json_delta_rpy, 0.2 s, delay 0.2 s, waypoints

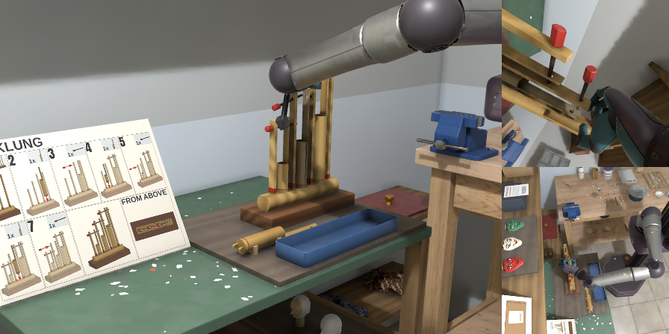R 604 170 331, 12 -98 -17, 99 12 1, 15, tips 17 26 106, 17 68 107, 6 43 74, -9 40 66, -21 39 60. Camera -512 1214 537, 76 -60 -26, -61 -79 1

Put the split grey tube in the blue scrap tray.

{"arm": {"position": {"x": 0.2, "y": -3.2, "z": -16.0}, "rotation": {"roll": 0.1, "pitch": 0.0, "yaw": 0.0}, "thumb": {"thumb_x": 0.8, "thumb_y": -0.3, "thumb_z": 0.0}, "index": {"index_x": 0.0, "index_y": 0.1, "index_z": 0.0}, "middle": {"middle_x": 0.0, "middle_y": 0.0, "middle_z": 0.1}, "ring": {"ring_x": 0.0, "ring_y": 0.0, "ring_z": -0.1}, "little": {"little_x": 0.2, "little_y": -0.1, "little_z": 0.0}}}
